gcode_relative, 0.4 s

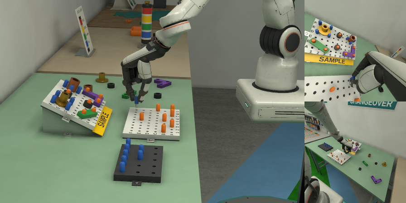R 578 152 77, -1 0 -100, 80 -60 -1, 1, tips 21 51 176, 23 81 178, 10 64 89, -14 61 80, -31 59 72. Camera 595 1799 591, -4 -95 -31, -100 3 3

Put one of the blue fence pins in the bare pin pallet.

G91 G1 X0.2 Y-3.4 Z-12.1 A0.0 B0.0 C0.0 S0.0
